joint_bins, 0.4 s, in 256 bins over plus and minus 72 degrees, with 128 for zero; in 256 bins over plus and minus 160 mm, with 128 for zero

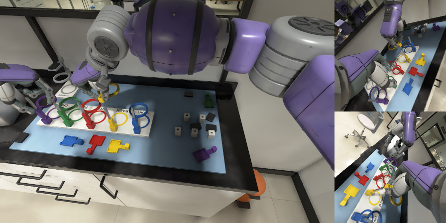R joints 102 -2 -89 86 77 -54 2, 410 235 189, 21 -1 -98, 7 100 0, 3, tips 16 33 124, 17 58 125, 7 45 64, -10 42 56. L joints -14 71 43 120 92 -76 -15, 350 371 203, 0 0 -100, -84 55 0, 17, tips 15 -24 124, 15 -70 125, 7 -44 74, -10 -41 66. Torso joints 519. Base. Head 6 49. Camera 106 8 497, 65 7 -75, 10 -99 0

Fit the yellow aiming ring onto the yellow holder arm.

126 128 128 127 128 129 126 0 128 128 128 128 128 128 128 128 128 128 128 128 128 128 128 128 128 128 128 46 128 128 128 128 128 128 128 128 128 128 128 128 128 128 128 128 128 128
